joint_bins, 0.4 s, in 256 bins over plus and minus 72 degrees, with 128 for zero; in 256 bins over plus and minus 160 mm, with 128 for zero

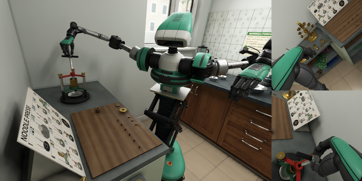R joints -3 111 16 47 135 -86 -56, 427 -645 357, 0 0 -100, 92 39 0, 18, tips 15 31 124, 24 63 125, 6 64 125, -10 43 56, -22 42 51. L joints 79 123 -48 121 128 -72 -25, 322 411 321, 1 0 -100, -87 50 -1, 96, tips 15 12 123, 21 -106 124, 4 -106 125, -13 -107 122, -28 -104 102. Torso joints 231. Base. Camera 1003 339 539, -77 -51 -39, -57 82 5

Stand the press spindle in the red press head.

135 121 124 136 121 132 130 7 128 128 128 128 128 128 128 128 128 128 128 128 128 128 128 128 128 128 128 128 128 128 255 128 128 128 128 128 128 128 128 128 128 128 128 128 128 128 128 128 128 128
